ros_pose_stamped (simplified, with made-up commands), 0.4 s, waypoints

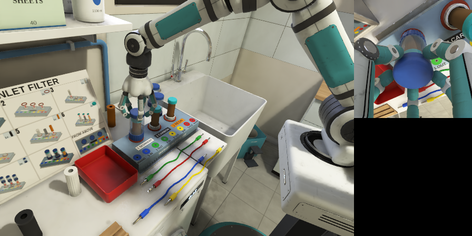R 663 18 165, 0 0 -100, -97 23 0, 54, tips 0 -34 146, 32 -10 146, 20 29 146, -21 29 146, -33 -12 147. Base. Camera 350 576 599, 23 -79 -57, -92 -36 14
pose: {position: {x: 0.6634, y: 0.0177, z: 0.1646}, orientation: {x: 0.622, y: -0.783, z: 0.000, w: 0.002}}
gripper: {position: 0.0537}
thumb: {thumb_x: 0.0000, thumb_y: -0.0337, thumb_z: 0.1462}
index: {index_x: 0.0323, index_y: -0.0100, index_z: 0.1462}
middle: {middle_x: 0.0201, middle_y: 0.0288, middle_z: 0.1465}
ring: {ring_x: -0.0212, ring_y: 0.0288, ring_z: 0.1465}
little: {little_x: -0.0332, little_y: -0.0117, little_z: 0.1467}
base: {forward: 0.0000, left: 0.0000, turn_left: 0.000}

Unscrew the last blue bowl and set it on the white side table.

pose: {position: {x: 0.6628, y: 0.0177, z: 0.1655}, orientation: {x: 0.633, y: -0.774, z: 0.000, w: 0.002}}
gripper: {position: 0.0708}
thumb: {thumb_x: 0.0000, thumb_y: -0.0432, thumb_z: 0.1457}
index: {index_x: 0.0407, index_y: -0.0131, index_z: 0.1460}
middle: {middle_x: 0.0251, middle_y: 0.0348, middle_z: 0.1460}
ring: {ring_x: -0.0251, ring_y: 0.0348, ring_z: 0.1460}
little: {little_x: -0.0415, little_y: -0.0131, little_z: 0.1462}
base: {forward: -0.0001, left: 0.0000, turn_left: 0.000}
